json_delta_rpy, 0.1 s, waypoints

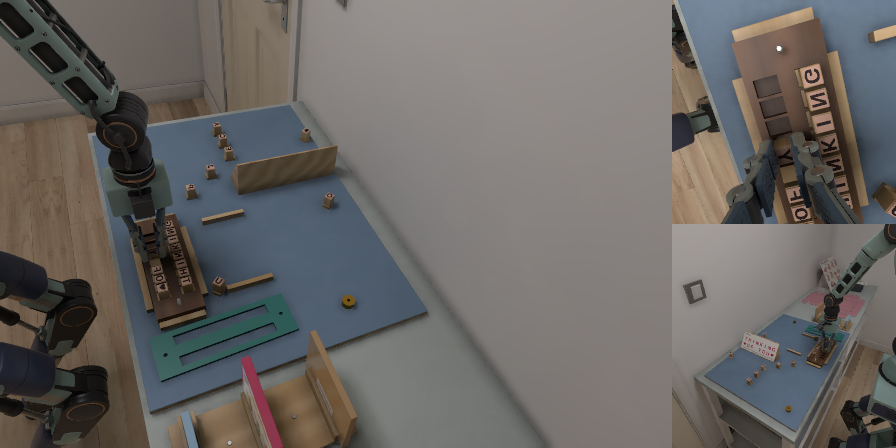R 360 -130 64, -1 0 -100, 100 0 -1, 17. Base. Camera 351 -778 781, 37 59 -72, 90 -42 11

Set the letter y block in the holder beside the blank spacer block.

{"arm": {"position": {"x": 0.1, "y": 0.2, "z": -0.3}, "rotation": {"roll": 0.1, "pitch": -0.5, "yaw": 0.5}, "grip": 0.17}, "base": {"forward": 0.0, "left": 0.5, "turn_left": 0.0}}
